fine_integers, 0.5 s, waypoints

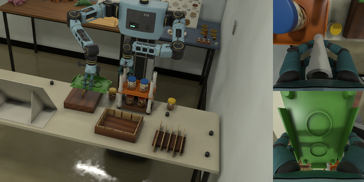R 522 -203 189, 1 0 -100, -100 0 -1, 112, tips 18 -77 124, 19 79 123, -19 79 123, -19 -78 123. L 354 -23 179, 1 0 -100, 3 -100 0, 16, tips 18 17 131, 19 -15 131, -19 -6 128, -19 7 128. Base. Camera 2050 323 1247, -82 -13 -56, -21 97 9
52237,-20252,18930,-22171,22185,-90,11170,1845,-7721,12380,1857,7880,12293,-1857,7870,12296,-1857,-7765,12344,35358,-2310,17934,-31375,-446,-193,1574,1813,1672,13084,1857,-1522,13057,-1857,-600,12769,-1857,675,12752,0,0,0

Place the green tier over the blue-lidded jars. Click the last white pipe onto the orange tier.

52162,-20224,19036,-22178,22190,-110,11170,1825,-4938,13281,1857,4073,13397,-1757,3566,13399,-1757,-4770,13339,35259,-2211,17760,-31370,-456,-205,61,1827,770,12792,1857,-205,12597,-1857,-211,12581,-1857,371,12635,-6,1,1
